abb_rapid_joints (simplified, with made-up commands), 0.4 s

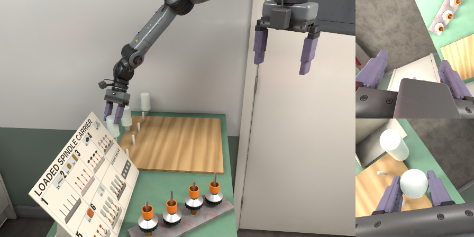R joints 36 74 -90 55 -8 25 -104, 401 -688 151, 49 11 -87, 22 -98 0, 45. L joints 148 -1 -132 113 -30 39 -157, 392 -3 538, 0 0 -100, 0 -100 0, 94. Torso joints 741. Base. Camera 993 263 738, -63 -61 -47, -69 73 -1
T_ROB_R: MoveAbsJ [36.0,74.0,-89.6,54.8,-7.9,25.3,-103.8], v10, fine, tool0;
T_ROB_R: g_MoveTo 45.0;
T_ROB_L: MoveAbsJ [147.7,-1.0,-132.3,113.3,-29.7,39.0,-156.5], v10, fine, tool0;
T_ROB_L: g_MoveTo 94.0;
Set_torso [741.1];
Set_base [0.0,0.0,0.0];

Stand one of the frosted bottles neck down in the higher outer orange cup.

T_ROB_R: MoveAbsJ [37.6,86.0,-87.9,82.8,-10.5,10.5,-103.7], v300, fine, tool0;
T_ROB_R: g_MoveTo 33.4;
Set_base [0.0,0.1,0.0];
